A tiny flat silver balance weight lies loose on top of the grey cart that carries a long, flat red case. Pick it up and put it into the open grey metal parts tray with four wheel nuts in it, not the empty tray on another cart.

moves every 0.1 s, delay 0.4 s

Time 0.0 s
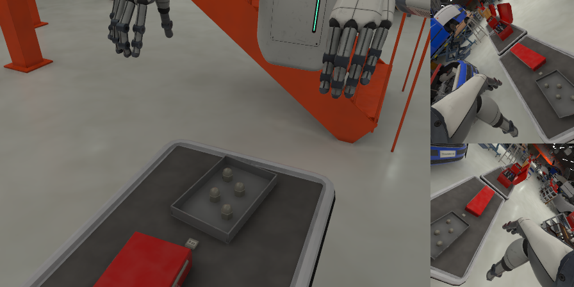C533 R469554422500600499454500411096t515488623i521606624m504606625r487607622l472604602e452542494 L544553381500600500545500589096t515512623i521394624m504394625r487393622l472396602e614538413

hold
Rm500498500
Ri498500500m500481499r500489501l500498501
Ri496500500m500456485r500458494l502476507
Ri495500500m502444462r502436467l506446496
Rm502457456r503447447l507438468
Ri498500500m502481467r502476454l504461454
Rr501496475l502487462
Rm500499493l500501484
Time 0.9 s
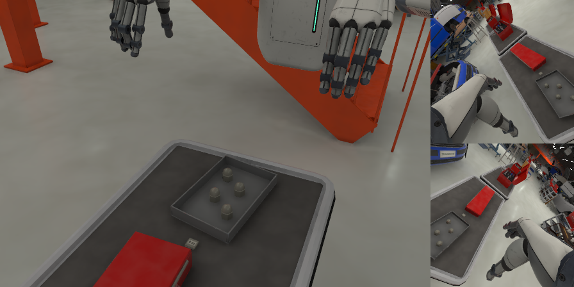C533 R469554422500600499455499411087t515488623i518605624m504574618r487579621l473591608e452542494 L544553381500600500545500589096t515512623i521394624m504394625r487393622l472396602e614538413

Rm500500496r500500498l501500495
Rr500500498
R501500499500501499500l500500498
R502501497499502497500
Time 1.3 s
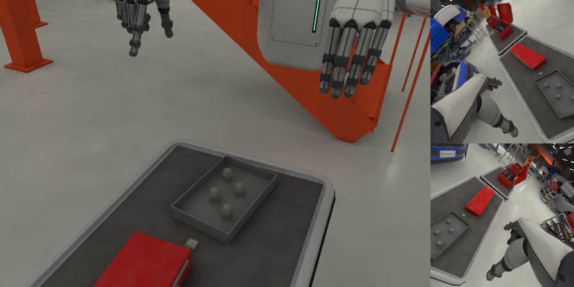C533 R469554422500600499454499411072t515488623i516605624m506544578r490540569l478539563e452542494 L544553381500600500545500589096t515512623i521394624m504394625r487393622l472396602e614538413

R503501496499504496500l500500499
R503501495498506494500
R504501493498507492500e501500497
R506502491498509491500e501499496
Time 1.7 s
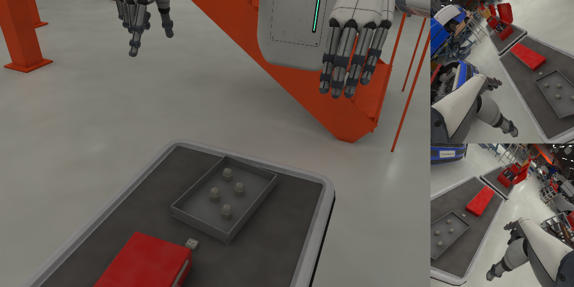C533 R469554421502600499454500411072t515488623i516605624m506544575r490540566l479539560e452542494 L544553381500600500545500589096t515512623i521394624m504394625r487393622l472396602e614538413

R507502489497510489500e501498495
R507502488497512487500e502500495
R508502487497514486500e503500493
R508503485497515485500e503500493
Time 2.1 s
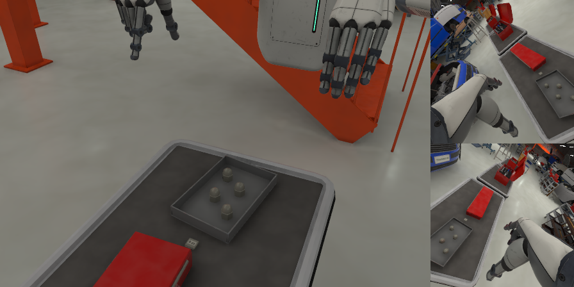C533 R471554418512599496446503416072t515488623i516605624m506544575r490540566l478539560e453543493 L544553381500600500545500589096t515512623i521394624m504394625r487393622l472396602e614538413

R509502483497517484500e503500492
R509502483497518482500e503500493
R509502482497520481500e504500492
R508503481498521480500e504501492
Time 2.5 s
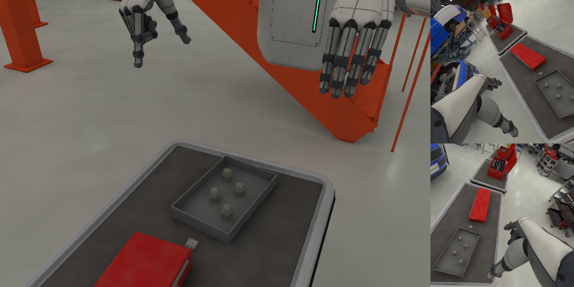C533 R475555412530595487432512428072t515488623i516605624m506544575r490540566l478539560e454543491 L544553381500600500545500589096t515512623i521394624m504394625r487393622l472396602e614538413

R508503480498523479500e505501491
R507503479499525478500e505500490
R506503479499526477500e506500490
R506504479500527476500e506500490
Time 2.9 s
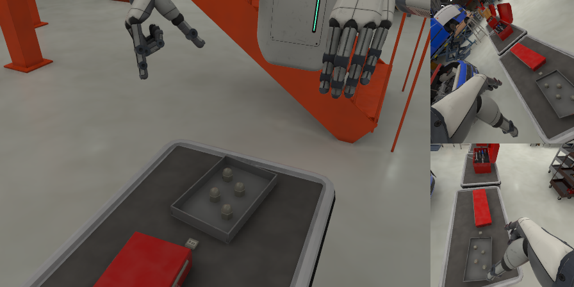C533 R480556404549583472420530448072t515488623i516605624m506544575r490540566l478539560e456542487 L544553381500600500545500589096t515512623i521394624m504394625r487393622l472396602e614538413

R505505479501528476500e507500490
R503505479501529476500e507500490
R503506480502530475500e507500490
R502507481503531475500e508501490
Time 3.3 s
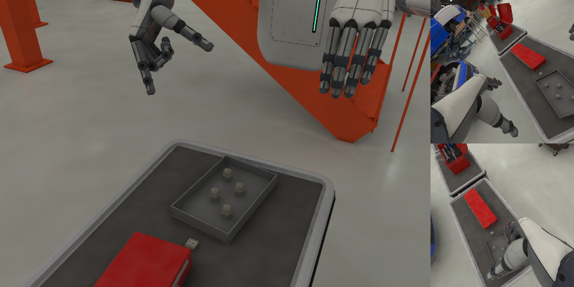C533 R483556394559563450421558479072t515488623i516605624m506544575r490540566l478539560e458543483 L544553381500600500545500589096t515512623i521394624m504394625r487393622l472396602e614538413

R501508482504531474500e508501491
R501509483504531474500e508501491
R500510485505532475500e508500491
R500512486506532475500e509500490
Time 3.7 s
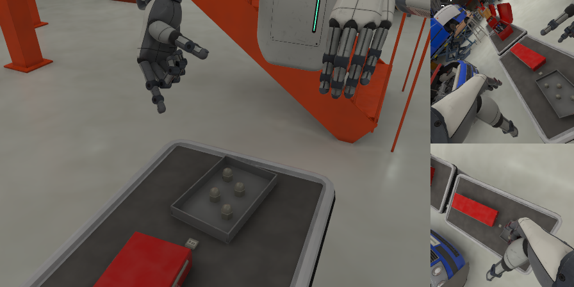C533 R484558384552543426446584511072t515488623i516605624m506544575r490540566l478539560e462543478 L544553381500600500545500589096t515512623i521394624m504394625r487393622l472396602e614539413

R501511488506531476500e509500491
R501512489506531476500e509500491
R501512490506531476500e509500491
R502513491507532476500e510501492
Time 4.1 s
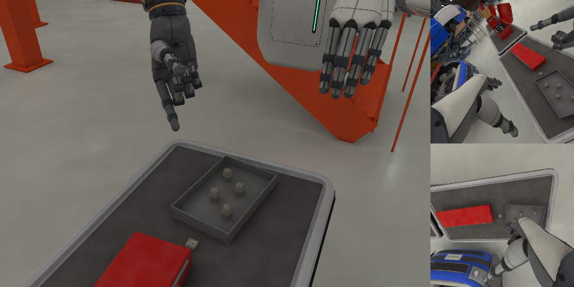C533 R483562376525532409494595532072t515488623i516605624m506544575r490540566l478539560e466543474 L544553381500600500545500589096t515512623i521394624m504394625r487393622l472396602e614539413

R502513492507531477500e510500491
R503512493506529477500e509501492
R504511494506529477500e508500493
R505511495507528478500e509500494
